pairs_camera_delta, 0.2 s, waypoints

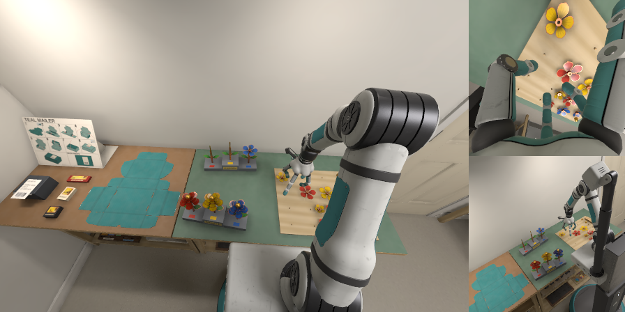R 308 112 883, -1 64 77, 93 28 -22, 59, tips 0 -38 146, 113 -36 129, 22 30 146, -22 31 146, -113 -37 129. Base. Camera 894, 0 -64 -76

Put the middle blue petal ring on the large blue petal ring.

position x=+40 y=+34 z=-12 rotation rx=+0.0 ry=+2.9 rz=+2.8 grip=-1 thumb thumb_x=+0 thumb_y=+0 thumb_z=+0 index index_x=+0 index_y=+0 index_z=+1 middle middle_x=+0 middle_y=+0 middle_z=+0 ring ring_x=+0 ring_y=+0 ring_z=+0 little little_x=-1 little_y=+0 little_z=-1 | base forward=+0 left=+0 turn_left=+0.0
